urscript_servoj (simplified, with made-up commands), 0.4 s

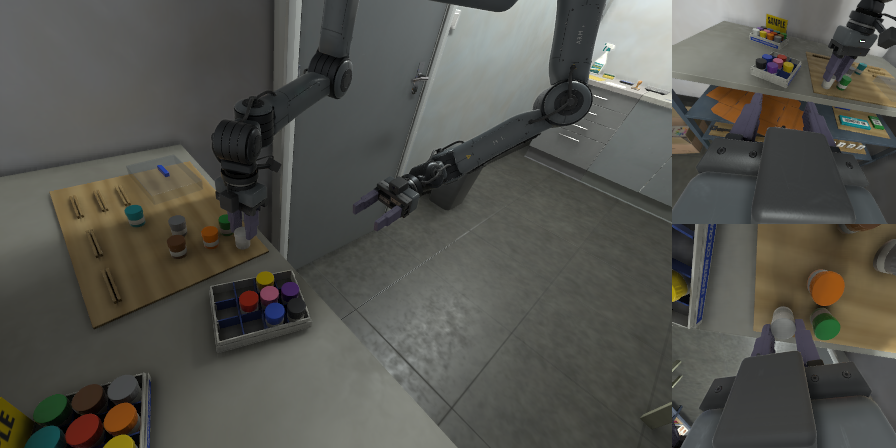R joints -5 -2 35 91 -20 -86 17, 339 -437 52, 0 0 -100, -54 -84 0, 32. L joints 29 10 -116 71 48 -6 46, 332 -160 103, 57 -79 -21, -81 -59 0, 60. Torso joints 654. Base. Camera 876 -345 527, -76 16 -63, 9 99 14
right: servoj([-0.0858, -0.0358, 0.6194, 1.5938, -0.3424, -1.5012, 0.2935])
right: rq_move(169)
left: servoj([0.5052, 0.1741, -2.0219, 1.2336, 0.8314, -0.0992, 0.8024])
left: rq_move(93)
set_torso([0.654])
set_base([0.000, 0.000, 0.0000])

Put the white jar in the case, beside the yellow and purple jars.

right: servoj([-0.0672, -0.0700, 0.6364, 1.6990, -0.3531, -1.6072, 0.2807])
right: rq_move(195)
set_base([0.000, 0.000, 0.0003])
